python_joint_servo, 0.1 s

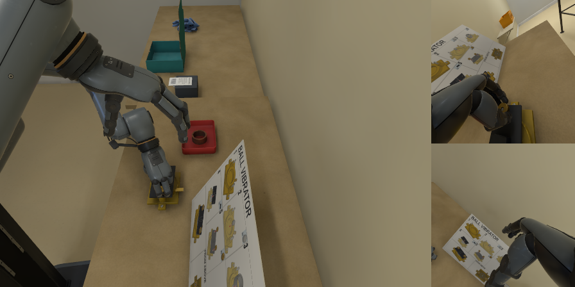R joints 75 73 -30 112 -101 101 -129, 482 -147 474, 0 0 -100, 100 0 0, 96, tips 17 -13 122, 29 106 123, 6 107 125, -18 107 121. L joints 29 56 -60 124 47 -49 6, 446 52 64, 1 0 -100, -44 90 0, 18, tips 18 -29 123, 25 -62 124, 6 -65 124, -13 -40 59. Torso joints 752. Base. Camera 550 -532 778, 9 73 -68, 99 -13 -1
right.servo_j([1.306, 1.280, -0.530, 1.957, -1.757, 1.759, -2.253])
right.gripper.move(0.096)
right.move_thumb(0.017, -0.013, 0.122)
right.move_index(0.029, 0.106, 0.123)
right.move_middle(0.006, 0.107, 0.125)
right.move_ring(-0.018, 0.107, 0.121)
left.servo_j([0.505, 0.970, -1.039, 2.169, 0.827, -0.852, 0.100])
left.gripper.move(0.018)
left.move_thumb(0.018, -0.029, 0.123)
left.move_index(0.025, -0.062, 0.124)
left.move_middle(0.006, -0.065, 0.124)
left.move_ring(-0.013, -0.040, 0.059)
torso.move(0.752)
base.move(0.000, 0.000, 0.000)

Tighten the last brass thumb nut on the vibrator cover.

right.servo_j([1.302, 1.284, -0.528, 1.954, -1.755, 1.756, -2.259])
left.servo_j([0.715, 0.981, -1.107, 2.046, 1.381, -0.865, -0.537])
left.gripper.move(0.003)
left.move_thumb(0.018, -0.045, 0.118)
left.move_index(0.025, -0.060, 0.123)
left.move_middle(0.006, -0.058, 0.122)
left.move_ring(-0.013, -0.041, 0.058)
